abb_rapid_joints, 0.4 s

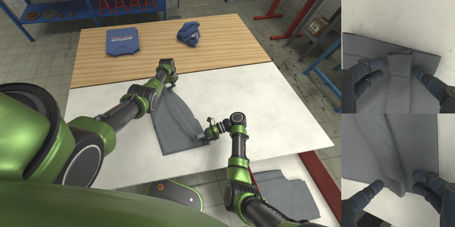R joints -6 10 78 64 -113 76, 435 -34 834, -24 39 -89, 49 -74 -45, 45, tips 0 -32 145, 12 31 147, -12 31 147. L joints 4 46 31 15 -61 118, 713 292 833, -14 34 -93, 61 -71 -35, 46, tips 0 32 145, 12 -31 147, -12 -31 147. Torso joints 675. Base. Head 20 60. Camera 97 23 1664, 46 17 -87, 34 -94 0
T_ROB_R: MoveAbsJ [-6.1,10.0,77.6,63.6,-113.2,75.7], vmax, fine, tool0;
T_ROB_R: g_MoveTo 45.4;
T_ROB_R: Set_thumb [0.0,-31.8,145.5];
T_ROB_R: Set_index [11.5,30.7,146.8];
T_ROB_R: Set_middle [-11.5,30.7,146.5];
T_ROB_L: MoveAbsJ [4.2,45.9,30.7,14.5,-61.3,117.6], vmax, fine, tool0;
T_ROB_L: g_MoveTo 45.6;
T_ROB_L: Set_thumb [0.0,31.8,145.5];
T_ROB_L: Set_index [11.5,-30.7,146.7];
T_ROB_L: Set_middle [-11.5,-31.0,146.6];
Set_torso [674.9];
Set_base [0.0,0.0,0.0];
Set_head [20.1,60.1];

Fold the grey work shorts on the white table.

T_ROB_R: MoveAbsJ [-5.9,10.1,78.3,63.9,-113.7,76.4], vmax, fine, tool0;
T_ROB_R: g_MoveTo 43.8;
T_ROB_R: Set_thumb [0.0,-31.6,145.6];
T_ROB_R: Set_index [11.5,30.2,146.7];
T_ROB_R: Set_middle [-11.5,30.7,146.7];
T_ROB_L: MoveAbsJ [4.1,45.6,32.0,14.3,-62.2,118.1], vmax, fine, tool0;
T_ROB_L: g_MoveTo 43.9;
T_ROB_L: Set_thumb [0.0,31.6,145.2];
T_ROB_L: Set_index [11.5,-29.7,146.8];
T_ROB_L: Set_middle [-11.5,-30.8,146.5];
Set_base [-0.1,0.1,0.0];
